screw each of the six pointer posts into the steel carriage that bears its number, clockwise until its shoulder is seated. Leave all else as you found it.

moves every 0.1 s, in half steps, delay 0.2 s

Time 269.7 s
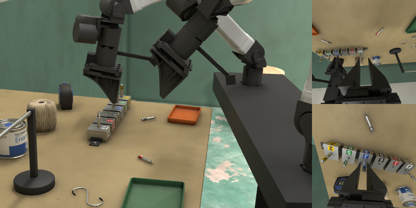C518 R477599558489599495532499405018 L507578507440579506485496401024

R501498494493372501500
R504498495494372499500
R506498496494372498500
R505498498494372498500
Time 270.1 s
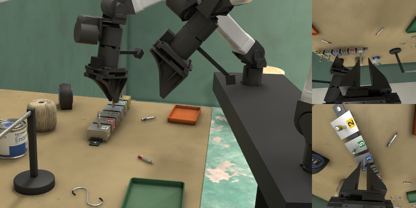C518 R476599558498599485593497464018 L507578507440579506485496401024

R503496497492374499500
R497496501493374501500
R497496507496384500500
R500496504498424499500
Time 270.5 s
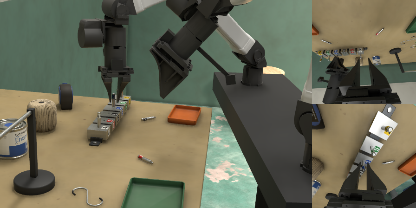C518 R476599559512598486587496548018 L507578507440579506485496401024

R501494503498468499500
hold
hold
R498494495499548502482
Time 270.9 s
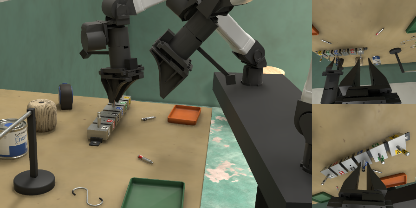C518 R477599559517598490567496575018 L507578507440579506485496401024

R498494488501596503500
R494494498503626503500
R493494506506628502500
R495494502506626502500
